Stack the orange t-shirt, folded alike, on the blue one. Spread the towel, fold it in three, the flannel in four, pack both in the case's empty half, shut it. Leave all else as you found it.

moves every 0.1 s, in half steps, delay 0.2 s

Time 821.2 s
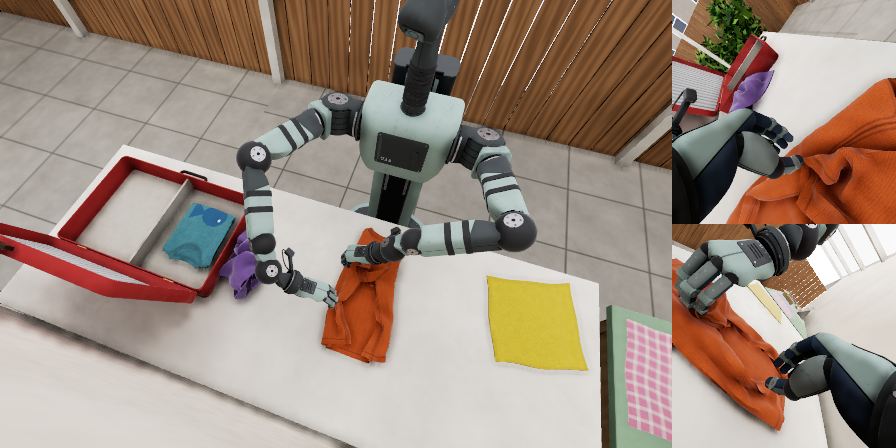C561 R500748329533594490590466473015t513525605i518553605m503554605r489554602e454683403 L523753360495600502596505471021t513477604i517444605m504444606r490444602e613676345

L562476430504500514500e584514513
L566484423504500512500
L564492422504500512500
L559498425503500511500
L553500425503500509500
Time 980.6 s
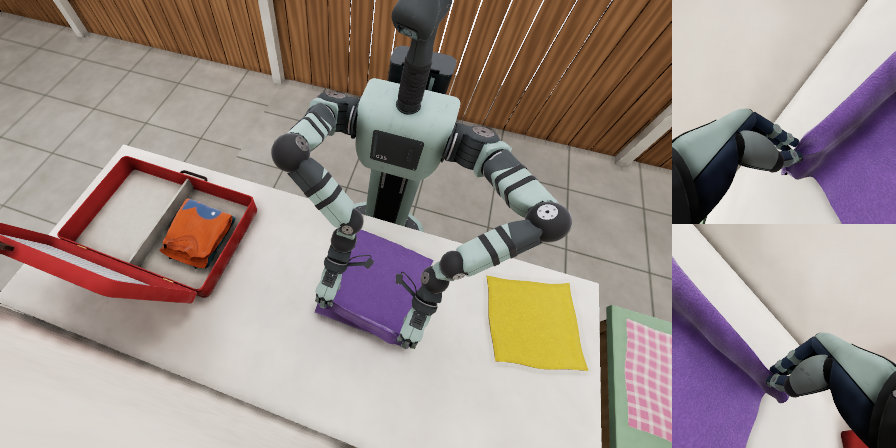C561 R502751328490597477459475412001t513528605i518540605m504542606r490539602e482664390 L553751302489597477541525588003t514472606i521456606m505457607r489460603e629676350

R515524543487500506500e549516481 L514522541487502506500
R513528538490502505500e563514481 L513528536487502506500
R510530533490502505500e572516482 L513528532490500505500
R506526525492500504500e561514487 L509526524492500504500
R502520518495500503500e547514493 L505520516495500503500
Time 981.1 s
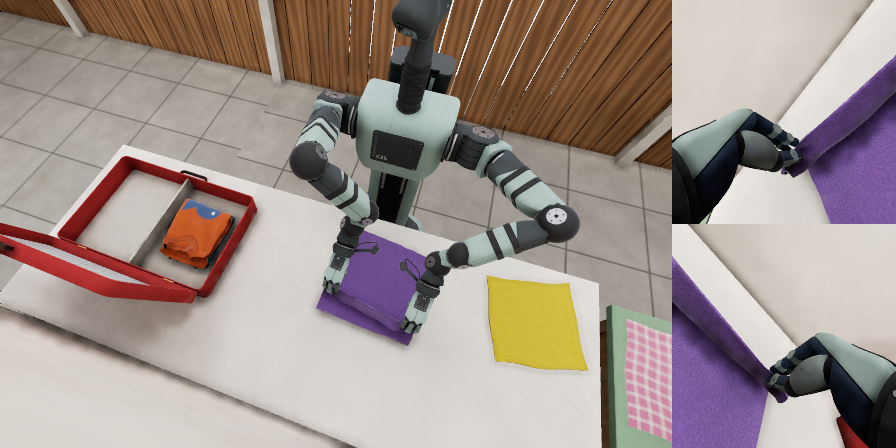C561 R506756338484593466461463416001t513528605i518540605m504542606r490539602e497668385 L557756312484593466539538584003t514472606i521456606m505456607r489460604e635682351

R501512511 L503512511
hold
hold
hold
hold
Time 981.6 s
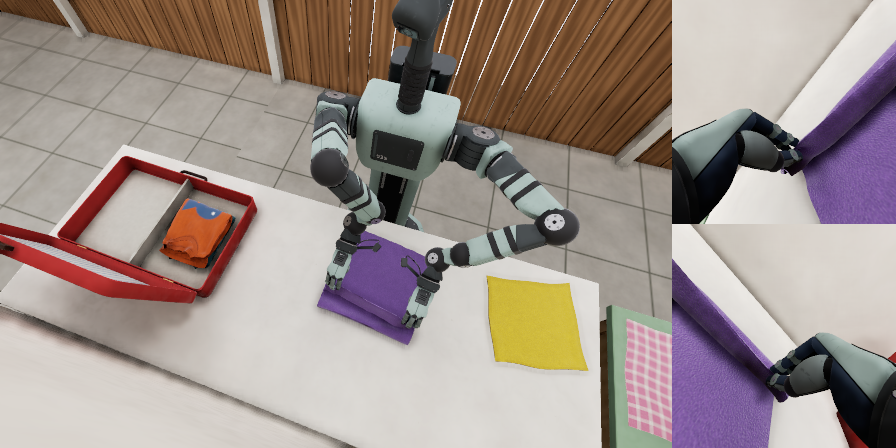C561 R507759341483591463462459417001t513528605i518540605m504542606r490539602e503669384 L558759315483591463539540583003t514472606i521456606m505456607r489460604e636684351

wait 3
R499506504 L501504504
R501510509500498500500 L502508507
R502514513 L503514511
R504514514500496500500 L504516512
R504514514 L504516512
R504514514 L503512509
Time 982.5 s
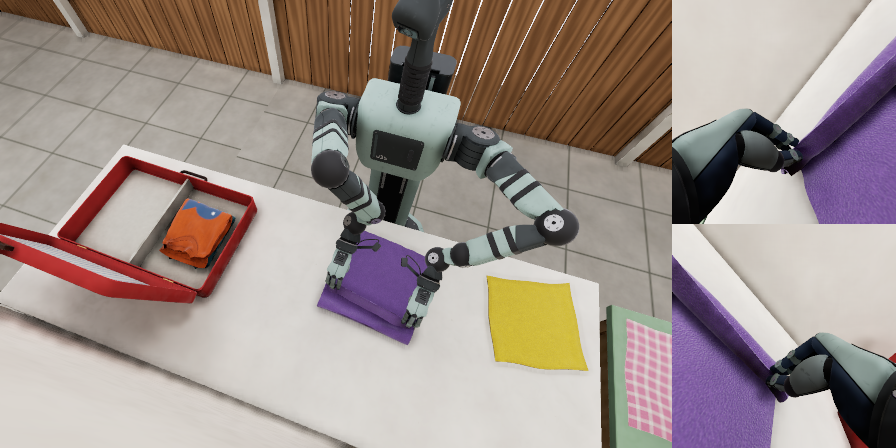C561 R507761342483591463462460417001t513528605i518540605m504542606r490539602e504671384 L558761316483592464539540583003t514472606i521456606m505456607r489460604e636685351

R503512511498498499500 L503510509
R501508509 L502508507
L500506506
R499504504
hold
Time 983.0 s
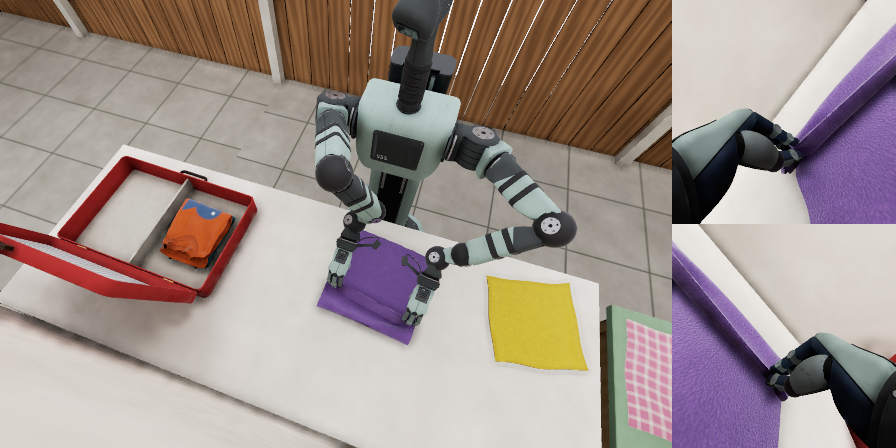C561 R508763345484591462464459416001t513528605i518541605m504542606r490539602e506674383 L559763318483592463539540583003t514472606i521456606m505456607r489460604e635686351

hold
hold
R499502502507500498500t502524491m500492496 L497502501505500497500r501502499
R499502502512498496500t501515494i499497498m499500498r499507501 L497502501510500495500t500484494i496507497m499503497r500495500
R497500501512498496500t500498499i500513502m499513500r499519501 L498500499513500494500t499502498i498492500m498487499r499482501
